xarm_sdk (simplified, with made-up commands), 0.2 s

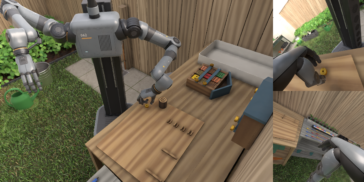R 451 -261 353, 0 1 -100, 94 34 1, 96, tips 17 -13 122, 29 106 123, 6 107 125, -18 107 121. L 349 281 52, -1 0 -100, 22 97 0, 39, tips 17 -19 123, 26 -75 124, 6 -75 124, -13 -40 67. Base. Camera 1196 233 946, -73 -1 -68, 3 100 -5
right.set_servo_cartesian([451.2, -260.5, 353.4, 179.7, -0.3, 109.6])
right.set_gripper_position(850)
right.move_thumb(16.8, -12.7, 121.9)
right.move_index(29.1, 106.0, 123.5)
right.move_middle(5.6, 107.0, 124.6)
right.move_ring(-18.0, 106.8, 121.1)
left.set_servo_cartesian([349.3, 280.6, 52.0, -179.8, -0.5, 167.0])
left.set_gripper_position(348)
left.move_thumb(16.8, -18.8, 123.1)
left.move_index(26.1, -74.7, 124.2)
left.move_middle(5.6, -74.6, 124.4)
left.move_ring(-13.1, -40.3, 66.8)
base.move(0.0, 0.0, 0.0)

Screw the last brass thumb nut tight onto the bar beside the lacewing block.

right.set_servo_cartesian([451.1, -260.5, 353.4, 179.7, -0.3, 109.6])
left.set_servo_cartesian([349.4, 280.6, 46.9, -179.8, -0.5, 167.0])
left.set_gripper_position(347)
left.move_thumb(16.8, -18.5, 123.1)
left.move_index(25.9, -75.3, 124.2)
left.move_middle(5.6, -74.7, 124.2)
left.move_ring(-13.2, -40.3, 66.9)
